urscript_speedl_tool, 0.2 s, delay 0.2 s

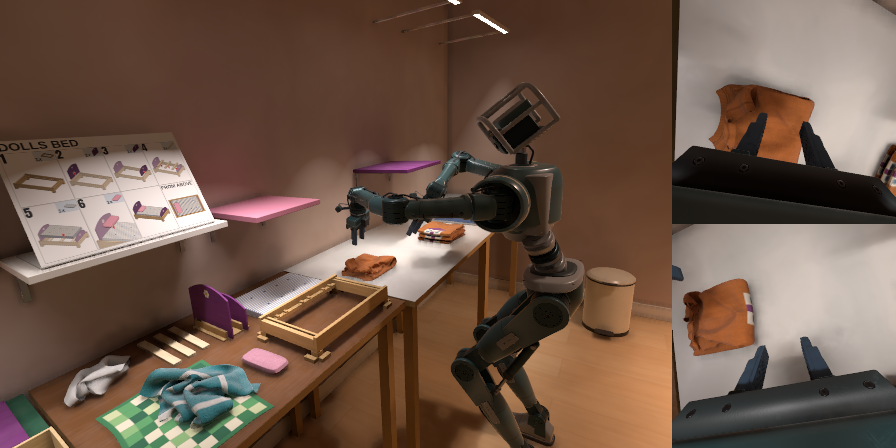R 298 452 1552, -43 87 22, 60 9 79, 46. L 61 453 1504, -3 96 28, 59 -21 78, 46. Base. Camera 1362, -2 25 97, 100 7 0

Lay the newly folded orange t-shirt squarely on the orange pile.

speedl(in_tool([-0.007, -0.135, 0.142, 0.08, 0.21, 0.01]), a=5) # right
rq_move(149) # right
speedl(in_tool([-0.009, 0.152, 0.125, 0.58, 0.05, 0.13]), a=5) # left
rq_move(148) # left
set_base([0.000, 0.000, 0.00])
